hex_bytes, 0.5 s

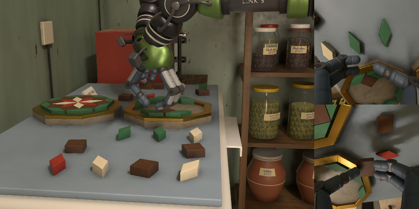R -33 197 1059, -1 100 1, 25 0 97, 24, tips 0 -21 129, 12 21 131, -12 21 131. L -11 206 809, 0 100 0, -84 0 54, 23, tips 0 20 129, 12 -20 131, -12 -20 131. Base. Camera 273, 0 24 97, 100 2 0

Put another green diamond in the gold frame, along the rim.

69359A8827F18026F2EC78008008008008008008008008009386CF8EB7E680170BD10800800800800800800800800800800800800
